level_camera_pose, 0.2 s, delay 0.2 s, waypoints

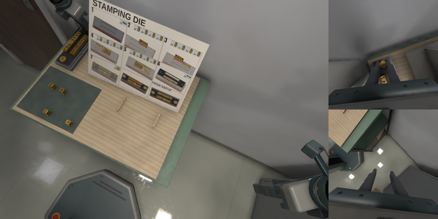R 344 511 -32, -1 100 1, 98 0 18, 50. L -280 660 616, 17 96 23, 81 0 -58, 25. Base. Camera 717, 10 94 34, 99 -10 0
R586628242499600501598500518050 L430665404517596523581500442025 B500500500

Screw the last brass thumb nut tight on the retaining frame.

R586628242499600501598501519050 L430665404527595512542500409000
